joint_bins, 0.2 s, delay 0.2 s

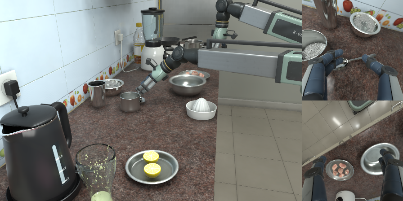R joints 27 106 99 0 -103 -90, 506 -402 1075, 4 -2 -100, 45 89 0, 126, tips 0 -75 146, 12 74 147, -12 74 147. L joints -29 87 267 -25 -43 138, 833 -185 978, 75 -9 -66, 4 -98 18, 45, tips 0 32 146, 12 -31 147, -12 -31 147. Torso joints 669. Camera 507 864 1382, 24 -89 -40, -97 -25 -2

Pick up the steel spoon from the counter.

128 128 128 128 128 128 255 128 128 128 128 128 128 128 128 128 128 128 128 128 128 128 92 128 128 128 128 128 128 128 128 128 128
